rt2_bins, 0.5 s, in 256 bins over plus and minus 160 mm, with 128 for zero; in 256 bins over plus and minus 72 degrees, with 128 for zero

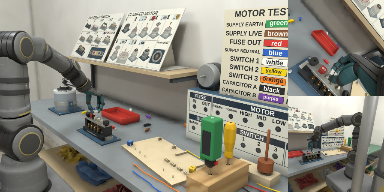R 418 205 109, 0 0 -100, 100 1 0, 12, tips 13 27 104, 20 52 106, 6 52 105. Base. Camera -135 -810 442, 61 76 -23, 78 -63 0

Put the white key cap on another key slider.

0 128 128 124 128 128 127 255 128 128 128 128 128 128 128 128 128 128 128 128
